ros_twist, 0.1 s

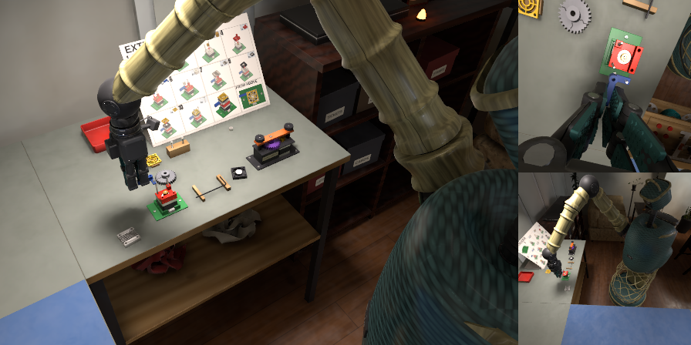R 762 -250 120, 0 1 -100, -75 67 0, 7. Base. Camera 293 447 895, 17 -71 -68, -97 -26 2

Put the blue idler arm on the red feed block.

twist: {linear: {x: -0.004, y: -0.005, z: -0.030}, angular: {x: 0.00, y: 0.00, z: 0.00}}
gripper: {position: 0.000}
cmd_vel: {linear: {x: 0.000, y: 0.000}, angular: {z: 0.00}}
